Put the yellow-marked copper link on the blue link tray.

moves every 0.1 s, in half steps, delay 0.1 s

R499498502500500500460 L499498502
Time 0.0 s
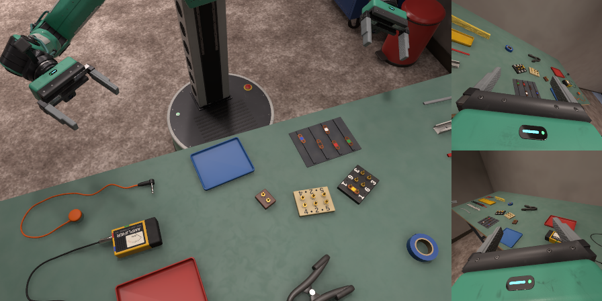C559 R430634355582518446446492416110e355673458 L600651407489521403409459502110e629660549

R516502500502500501460
R540510499502502504460
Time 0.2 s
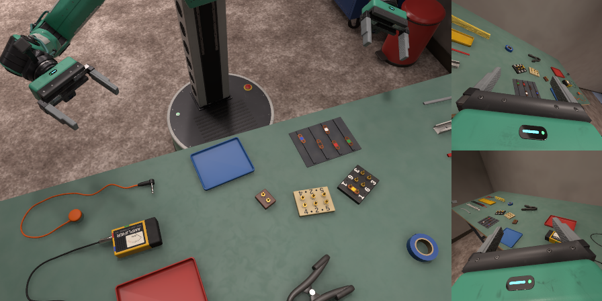C559 R431634355582518446446492416098e355673458 L600651407489521403409459502110e629660549

R567516498506504506460
R588520497509504508460
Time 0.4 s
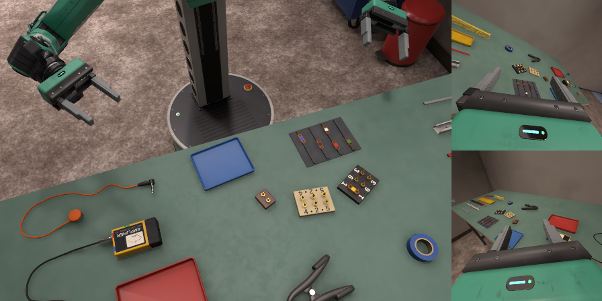C559 R436636354581521445446492416059e354672456 L600651407489521403409459502110e629660549

R599524495510504511471
R605528493510504511500
